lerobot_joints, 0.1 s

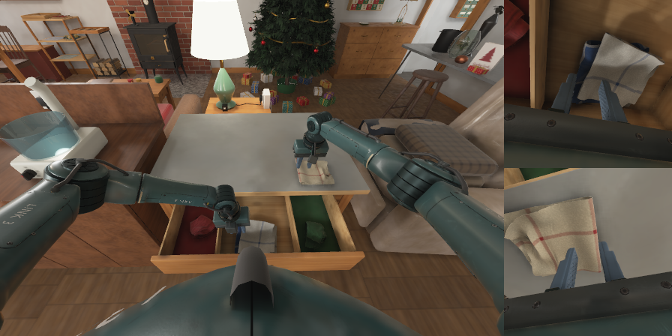R joints 67 19 -69 46 63 -76 23, 637 -206 810, 15 1 -99, -3 100 1, 32. L joints 70 20 -114 86 -111 52 77, 423 52 693, 6 -12 -99, 1 -99 12, 34. Torso joints 389. Base. Head 0 45. Camera 111 0 1320, 71 0 -71, 0 -100 0
{"right_j1.pos": 67.0, "right_j2.pos": 19.3, "right_j3.pos": -68.9, "right_j4.pos": 46.4, "right_j5.pos": 62.5, "right_j6.pos": -76.3, "right_j7.pos": 23.3, "right_grip.pos": 29, "left_j1.pos": 70.3, "left_j2.pos": 20.1, "left_j3.pos": -113.8, "left_j4.pos": 86.0, "left_j5.pos": -110.8, "left_j6.pos": 52.0, "left_j7.pos": 77.0, "left_grip.pos": 31, "t1.pos": 389.3, "forward.pos": 0.0, "left.pos": 0.0, "turn_left.pos": 0.0, "pan.pos": 0.0, "tilt.pos": 45.1}

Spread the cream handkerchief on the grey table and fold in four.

{"right_j1.pos": 67.0, "right_j2.pos": 19.3, "right_j3.pos": -68.9, "right_j4.pos": 46.4, "right_j5.pos": 62.5, "right_j6.pos": -76.3, "right_j7.pos": 23.3, "right_grip.pos": 29, "left_j1.pos": 74.1, "left_j2.pos": 21.9, "left_j3.pos": -113.6, "left_j4.pos": 90.7, "left_j5.pos": -110.0, "left_j6.pos": 57.0, "left_j7.pos": 78.5, "left_grip.pos": 31, "t1.pos": 389.3, "forward.pos": -0.1, "left.pos": 0.0, "turn_left.pos": 0.0, "pan.pos": 0.0, "tilt.pos": 45.1}
